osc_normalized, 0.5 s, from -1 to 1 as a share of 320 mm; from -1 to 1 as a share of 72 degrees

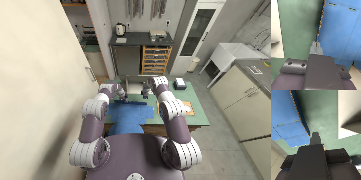R 562 -101 968, 9 -1 -100, 99 -11 9, 0. L 546 96 930, -2 -26 -96, -100 10 -1, 3. Base. Head 0 52. Camera 19 0 1791, 62 0 -79, 0 -100 0

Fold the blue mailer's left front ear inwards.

[-0.169, 0.036, -0.174, 0.006, 0.051, 0.014, 1.00, 0.000, -0.001, 0.000, 0.000, 0.000, 0.000, 0.99, 0.000, 0.000, 0.000, 0.000, 0.000]
